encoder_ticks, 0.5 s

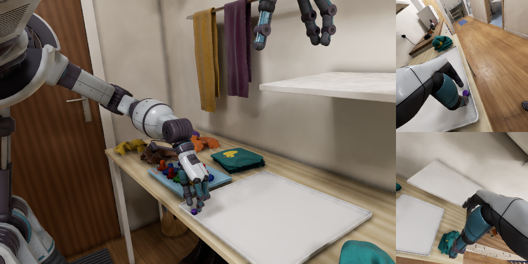R joints 127 77 -93 124 80 -80 48, 566 -352 525, 0 0 -100, 100 0 0, 119, tips 21 -14 152, 30 130 154, 6 130 155. L joints 63 43 -87 117 60 -45 0, 449 -22 40, -8 -3 -100, -27 96 -1, 16, tips 21 -33 153, 23 -84 155, 8 -54 93. Torso joints 550. Camera 165 -845 518, 35 90 -26, 92 -38 -8
3490,2929,993,3460,2959,1138,2591,119,21,-14,152,30,130,154,6,130,155,2767,2542,1064,3379,2730,1536,2046,16,21,-33,153,23,-84,155,8,-54,93,550

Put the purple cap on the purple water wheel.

3490,2928,993,3460,2959,1138,2591,119,21,-14,152,30,130,154,6,130,155,2758,2538,1060,3366,2724,1546,2039,16,21,-32,153,22,-84,155,9,-55,92,550
